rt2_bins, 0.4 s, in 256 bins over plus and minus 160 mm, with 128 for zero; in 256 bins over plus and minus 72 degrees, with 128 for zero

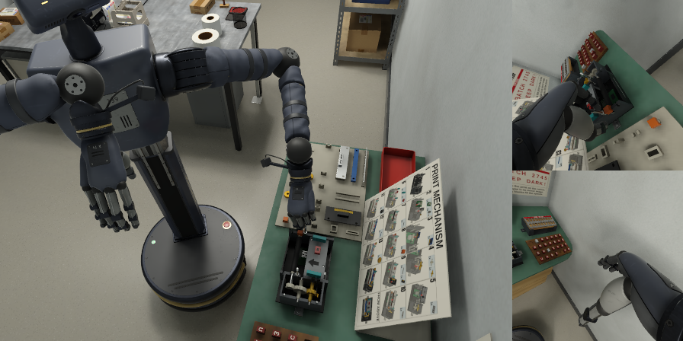R 435 73 476, 0 0 -100, 100 0 0, 96, tips 15 -12 123, 21 106 124, 4 106 125, -13 107 122, -28 104 102. L 368 447 102, 14 20 -97, -89 46 -4, 12, tips 15 -28 124, 15 -66 126, 6 -44 74, -10 -40 66, -22 -39 60. Base. Camera 861 270 1020, -61 7 -79, 22 97 -8

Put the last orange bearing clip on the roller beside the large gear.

0 128 128 128 128 128 128 0 128 128 128 128 128 128 128 128 128 128 128 128 128 128 128 118 123 139 132 126 128 217 128 128 128 128 128 128 128 128 128 128 128 128 128 128 128 128 128 128
